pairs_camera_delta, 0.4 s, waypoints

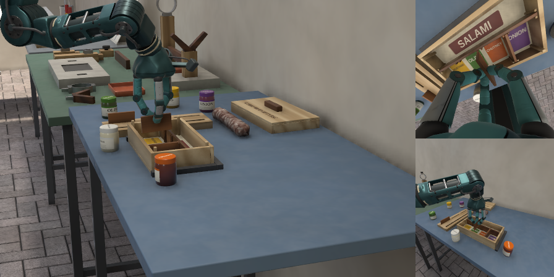R -121 -54 1604, 2 96 28, -68 21 -70, 0, tips 0 -6 151, 11 7 152, -5 3 151. Base. Camera 491, -2 -96 -28

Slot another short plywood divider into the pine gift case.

position x=+3 y=+55 z=+16 rotation rx=-3.1 ry=+0.3 rz=+0.7 grip=+37 thumb thumb_x=+0 thumb_y=+26 thumb_z=-20 index index_x=-37 index_y=-22 index_z=-34 middle middle_x=+33 middle_y=-19 middle_z=-32 | base forward=+0 left=+0 turn_left=+0.0
